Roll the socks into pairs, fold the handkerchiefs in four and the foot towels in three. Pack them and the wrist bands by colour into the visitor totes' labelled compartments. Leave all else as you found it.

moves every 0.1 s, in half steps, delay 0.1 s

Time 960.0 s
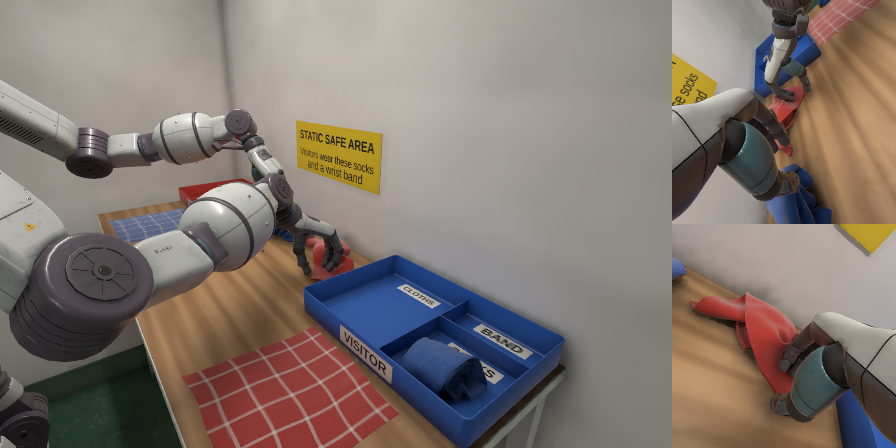C521 R489613465505600503588495547032t521532653i530585654m506585654e428560340 L453586516514599510428503569041t521473653i530412655m506412655e321551516

R506502503t500504500i500496500m500495500
R506500503t500504500i500496500m500495500
R506500503t500504500i500496500m500495500
R506500503t500504500i500496500m500495500
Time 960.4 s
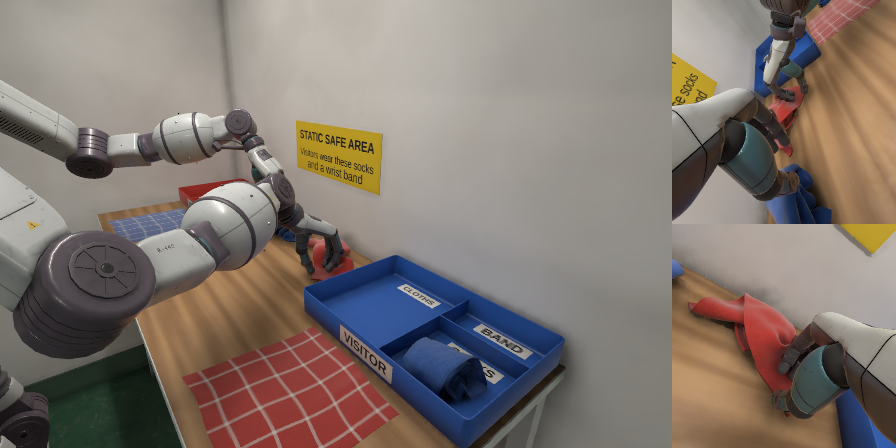C521 R490613465505600503588495547022t521537653i530580654m506578654e429559340 L453586516514599510428503569041t521473653i530412655m506412655e321551516

R506502503t500504500i500496500m500495500
R505502505t500505500i500496500m500495500
R505504505t500505500i500496500m500495500
R506504503t500505500i500496500m500495500
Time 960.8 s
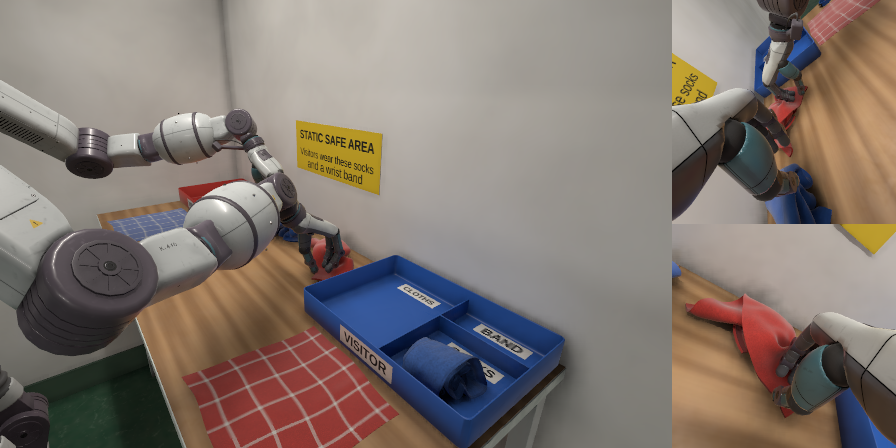C521 R491613466504600503588495547010t522542653i530574654m506572655e429559341 L453586516514599510428503569041t521473653i530412655m506412655e321551516

R506504503t500505500i500496500m500495500
R506504503t500505500i500496500m500495500
R505504505t500505500i500496500m500495500
R505504505t500505500i500496500m500495500
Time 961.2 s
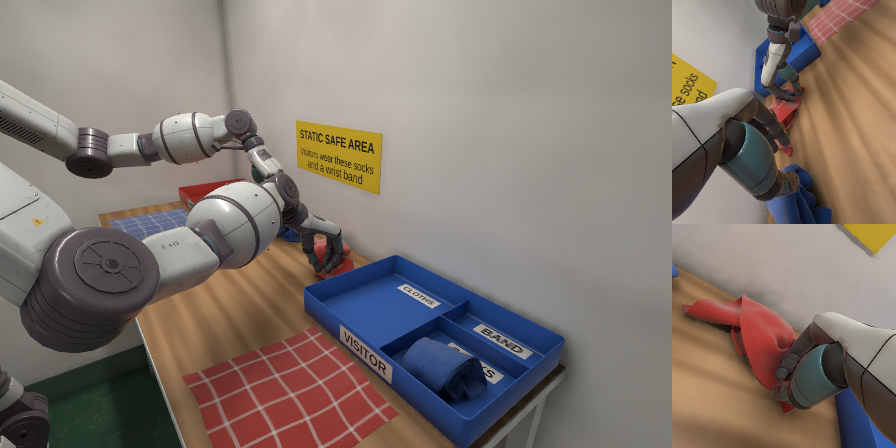C521 R493613467504600503588495547000t522548654i530569654m506566655e429559342 L453586516514599510428503569041t521473653i530412655m506412655e321551516

R504504502t500505500i500496500m500495500
Rt499506500i500496501
R500506500i500495500
Rt500504498i500496499
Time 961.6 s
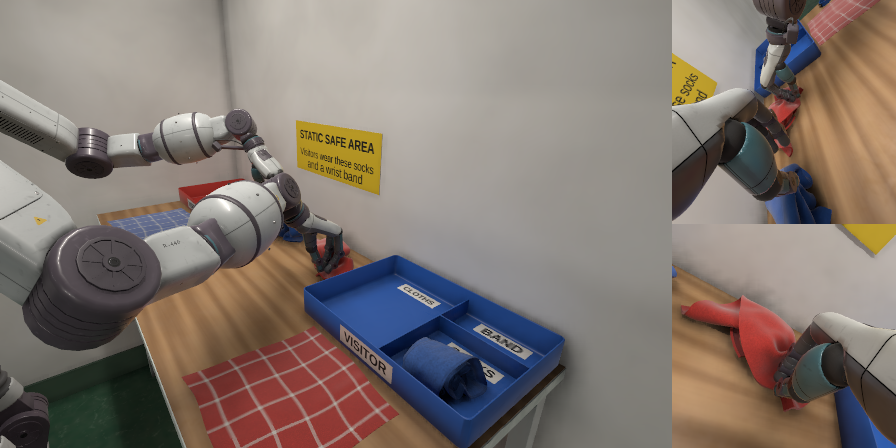C521 R493613467504600503588495547000t522550655i530565656m506563655e429559343 L453586516514599510428503569041t521473653i530412655m506412655e321551516

Rt501517494i500490496m501494497
Rt502529489i499483493m501490495
Rt504536484i498478490m501488493
hold
